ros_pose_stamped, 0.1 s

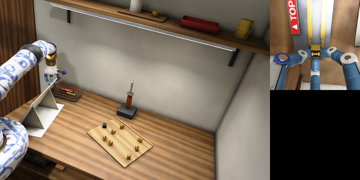R 600 354 68, 2 1 -100, -99 13 -2, 14, tips 0 -16 147, 16 10 147, -9 5 144. Base. Camera -107 -688 801, 75 43 -50, 57 -80 17
pose: {position: {x: 0.6004, y: 0.3539, z: 0.0680}, orientation: {x: -0.659, y: 0.752, z: -0.001, w: 0.012}}
gripper: {position: 0.0137}
thumb: {thumb_x: 0.0000, thumb_y: -0.0156, thumb_z: 0.1468}
index: {index_x: 0.0158, index_y: 0.0097, index_z: 0.1467}
middle: {middle_x: -0.0089, middle_y: 0.0055, middle_z: 0.1442}
base: {forward: 0.0000, left: 0.0000, turn_left: 0.000}

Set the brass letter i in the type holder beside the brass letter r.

pose: {position: {x: 0.6003, y: 0.3526, z: 0.0547}, orientation: {x: -0.658, y: 0.751, z: -0.016, w: 0.054}}
gripper: {position: 0.0005}
thumb: {thumb_x: 0.0000, thumb_y: -0.0112, thumb_z: 0.1450}
index: {index_x: 0.0114, index_y: 0.0034, index_z: 0.1438}
middle: {middle_x: -0.0086, middle_y: 0.0053, middle_z: 0.1441}
base: {forward: 0.0000, left: 0.0002, turn_left: 0.000}
